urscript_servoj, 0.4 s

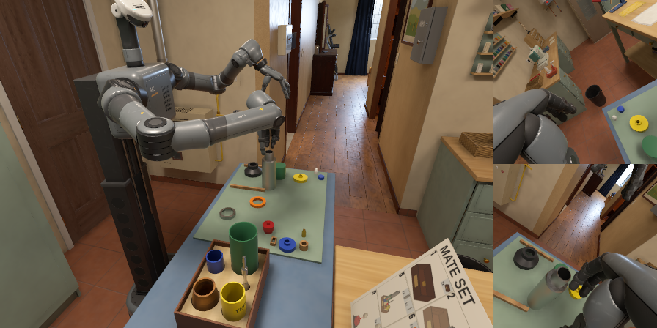R joints 58 59 -55 91 -79 60 143, 546 -72 247, -1 -1 -100, 31 95 -1, 52, tips 17 12 124, 27 81 125, 6 81 124, -13 40 67. L joints 42 60 -21 125 53 -96 51, 567 215 376, 0 0 -100, -100 0 0, 96, tips 17 13 122, 29 -106 123, 6 -107 125, -18 -107 121. Torso joints 802. Base. Camera 589 -1010 663, -12 88 -46, 99 11 -4
servoj([1.0097, 1.0345, -0.9598, 1.5939, -1.3828, 1.0480, 2.4991]) # right
rq_move(116) # right
set_thumb([0.017, 0.012, 0.124]) # right
set_index([0.027, 0.081, 0.125]) # right
set_middle([0.006, 0.081, 0.124]) # right
set_ring([-0.013, 0.040, 0.067]) # right
servoj([0.7293, 1.0430, -0.3713, 2.1735, 0.9269, -1.6841, 0.8946]) # left
rq_move(0) # left
set_thumb([0.017, 0.013, 0.122]) # left
set_index([0.029, -0.106, 0.123]) # left
set_middle([0.006, -0.107, 0.125]) # left
set_ring([-0.018, -0.107, 0.121]) # left
set_torso([0.802])
set_base([0.000, 0.000, 0.0000])

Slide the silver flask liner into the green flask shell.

servoj([1.1078, 0.7920, -1.0281, 1.4331, -1.4103, 1.0676, 2.4429]) # right
rq_move(117) # right
set_index([0.026, 0.081, 0.125]) # right
servoj([0.7301, 1.0422, -0.3716, 2.1743, 0.9273, -1.6849, 0.8959]) # left
set_base([0.000, 0.000, -0.0002])
